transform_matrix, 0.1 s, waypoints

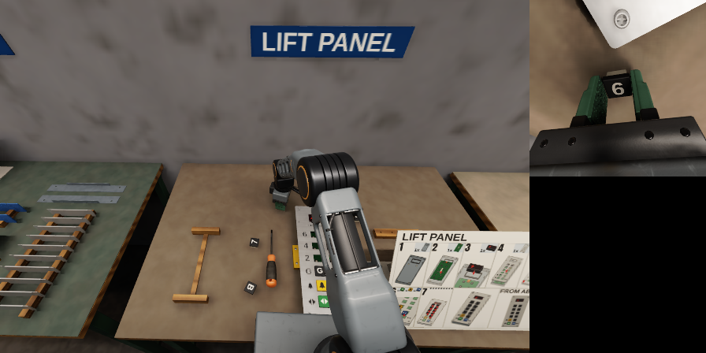R 588 126 27, 0 0 -100, -96 29 0, 31. Base. Camera 21 170 758, 70 3 -72, 4 -100 0
matrix: -0.286 -0.958 0.003 0.588 -0.958 0.286 -0.001 0.126 0.000 -0.003 -1.000 0.027; gripper: 0.031
base: 0.000 0.000 0.000

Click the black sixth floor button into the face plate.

matrix: -0.281 -0.960 0.003 0.588 -0.960 0.281 -0.001 0.126 0.000 -0.003 -1.000 0.027; gripper: 0.000
base: 0.001 0.000 -0.001
